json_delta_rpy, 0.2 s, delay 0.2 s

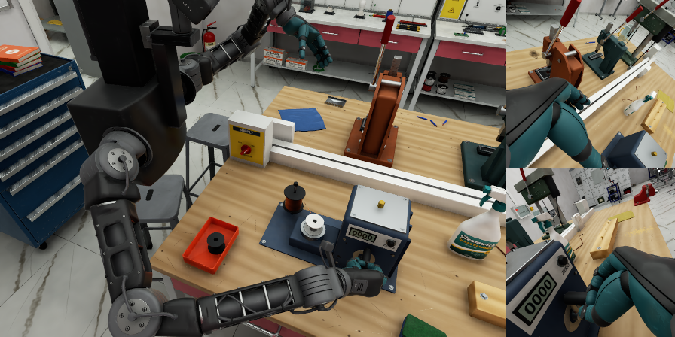R 670 -226 144, 16 80 -57, 98 -19 0, 8, tips 15 27 124, 20 33 101, 4 67 126, -11 48 116. L 473 227 486, 38 -71 -59, -68 -65 34, 96, tips 15 12 123, 21 -106 124, 4 -106 125, -13 -107 122. Base. Camera 473 -715 859, -15 73 -66, 98 20 0

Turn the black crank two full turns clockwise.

{"right": {"position": {"x": 0.4, "y": 1.7, "z": -0.1}, "grip": 0.08}}
